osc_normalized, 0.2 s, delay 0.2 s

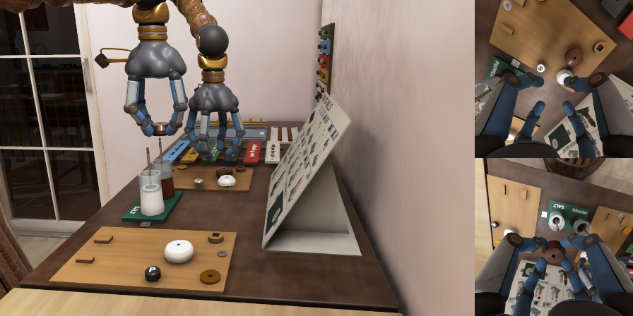R 600 -44 222, 1 0 -100, 53 85 0, 44, tips 0 -33 178, 32 0 179, 0 31 179, -32 0 179. L 689 132 121, -1 0 -100, 19 98 -1, 62, tips 0 40 179, 40 0 179, 0 -41 180, -41 0 179. Base. Camera 862 -802 390, -11 95 -30, 99 11 -1

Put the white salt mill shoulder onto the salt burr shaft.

[-0.077, 0.197, -0.090, 0.000, -0.003, -0.022, 0.70, 0.000, 0.000, 0.000, 0.000, 0.000, 0.000, 0.000, 0.000, 0.000, 0.000, 0.000, 0.000, 0.058, 0.044, -0.137, -0.003, 0.000, -0.183, 0.36, 0.000, 0.000, 0.000, 0.000, 0.000, 0.000, 0.000, 0.000, 0.000, 0.000, 0.000, 0.000, 0.000, 0.000, 0.000]
